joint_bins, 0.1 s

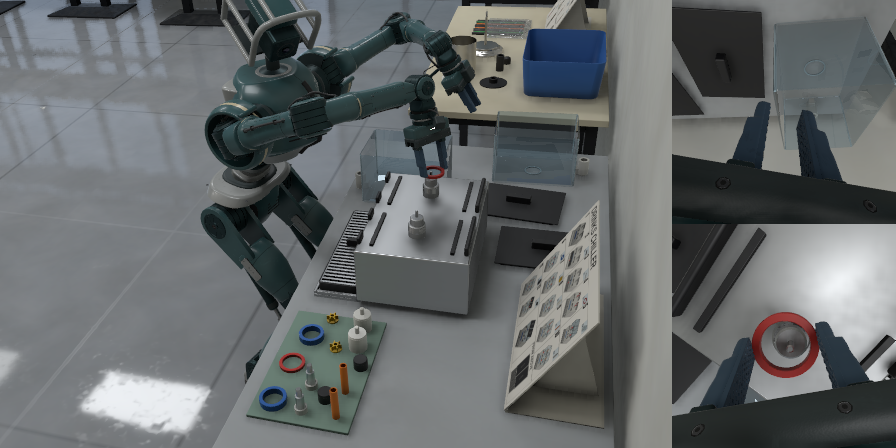R joints 116 13 -104 82 -79 87 92, 521 -38 238, 24 -12 -96, -43 -90 0, 55. L joints 122 70 -107 116 -101 82 45, 480 341 245, 49 13 -86, -2 99 14, 26. Torso joints 265. Base. Camera 1187 -1541 1158, -45 70 -55, 86 50 -7

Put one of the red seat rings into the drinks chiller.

128 129 128 129 128 128 129 105 128 128 128 128 128 128 128 59 128 128 128 128
